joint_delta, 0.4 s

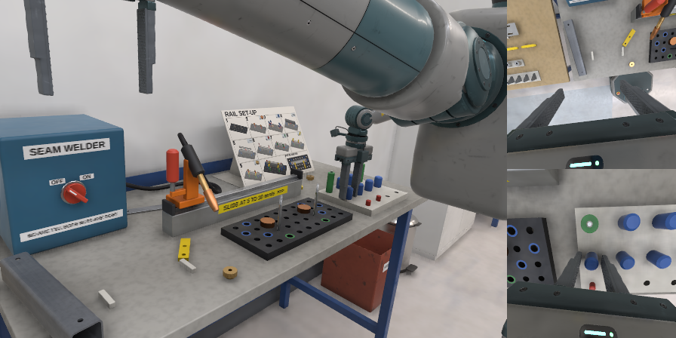R joints 81 62 -104 123 -106 74 -105, 466 -326 38, 0 0 -100, -18 -98 0, 45. L joints 160 77 -135 112 112 -108 32, 419 509 399, 0 0 -100, 0 -100 0, 128. Torso joints 774. Base. Camera -98 726 444, 67 -69 -28, -71 -71 6

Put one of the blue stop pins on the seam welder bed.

R500500500500500500500460 B500500500
